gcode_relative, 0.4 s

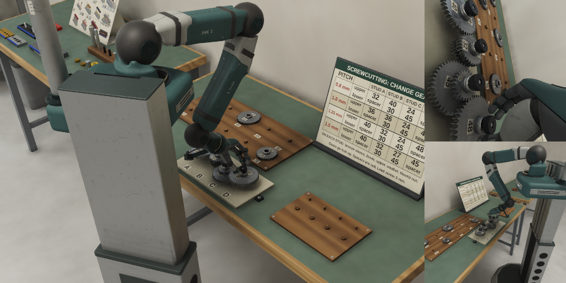R 286 -159 68, 0 -47 -88, 100 -3 2, 36, tips 15 22 124, 23 72 125, 6 72 125. Base. Camera -1077 -696 1173, 75 35 -56, 36 -93 -9

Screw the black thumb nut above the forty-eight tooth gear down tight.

G91 G1 X0.0 Y0.0 Z0.0 A-0.1 B0.1 C0.3 S26.5
M100 (thumb) -0.5 5.1 0.1
M100 (index) 0.0 -4.1 0.0
M100 (middle) 0.0 -4.6 0.1
